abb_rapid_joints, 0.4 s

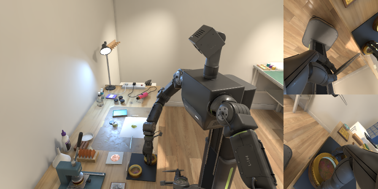R joints 8 48 -56 109 48 -38 -23, 317 -119 789, 0 0 -100, 37 93 0, 73, tips 12 -4 105, 21 82 105, 5 82 105, -8 33 49, -18 33 44. L joints 18 65 -65 115 107 -55 96, 236 119 911, -34 -94 0, 16 -6 99, 2, tips 12 -32 105, 20 -47 105, 5 -46 105, -8 -34 52, -18 -33 47. Torso joints 833. Base. Camera 549 702 1693, -20 -87 -46, -97 24 -3
T_ROB_R: MoveAbsJ [8.3,47.9,-56.4,109.0,47.8,-38.4,-23.4], vmax, fine, tool0;
T_ROB_R: g_MoveTo 73.4;
T_ROB_R: Set_thumb [12.0,-3.8,104.5];
T_ROB_R: Set_index [20.5,82.4,105.0];
T_ROB_R: Set_middle [4.5,82.2,105.1];
T_ROB_R: Set_ring [-8.5,33.1,49.4];
T_ROB_R: Set_little [-17.7,33.1,44.4];
T_ROB_L: MoveAbsJ [18.2,64.9,-65.0,115.1,106.5,-55.2,95.8], vmax, fine, tool0;
T_ROB_L: g_MoveTo 1.9;
T_ROB_L: Set_thumb [12.1,-32.1,104.6];
T_ROB_L: Set_index [19.8,-47.1,105.4];
T_ROB_L: Set_middle [5.0,-46.2,105.1];
T_ROB_L: Set_ring [-8.1,-34.3,51.9];
T_ROB_L: Set_little [-17.5,-33.2,47.1];
Set_torso [832.6];
Set_base [0.0,0.0,0.0];

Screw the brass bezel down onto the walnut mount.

T_ROB_R: MoveAbsJ [-15.8,32.4,-34.9,114.9,5.5,-46.6,17.0], vmax, fine, tool0;
T_ROB_R: g_MoveTo 58.9;
T_ROB_R: Set_thumb [16.0,42.4,99.6];
T_ROB_R: Set_index [18.5,58.2,105.3];
T_ROB_R: Set_middle [4.5,60.1,103.1];
T_ROB_R: Set_ring [-8.3,34.2,47.6];
T_ROB_R: Set_little [-17.7,34.1,43.6];
T_ROB_L: MoveAbsJ [18.3,64.9,-65.0,115.0,106.6,-55.3,95.7], vmax, fine, tool0;
T_ROB_L: g_MoveTo 0.0;
T_ROB_L: Set_thumb [12.6,-36.2,103.5];
T_ROB_L: Set_index [19.3,-44.8,104.6];
T_ROB_L: Set_middle [4.9,-44.0,104.2];
T_ROB_L: Set_ring [-8.2,-34.4,51.7];
T_ROB_L: Set_little [-17.8,-33.2,47.4];
